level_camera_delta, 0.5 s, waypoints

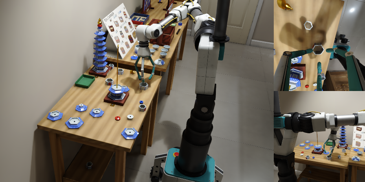R 102 909 1504, 8 97 -23, 75 -21 -62, 57, tips 0 -35 200, 30 17 199, -30 17 200. Base. Camera 979, 3 55 83, 100 -6 0

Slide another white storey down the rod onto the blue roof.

R500544500500500500499t500501500i500500500m501500500 B500500500
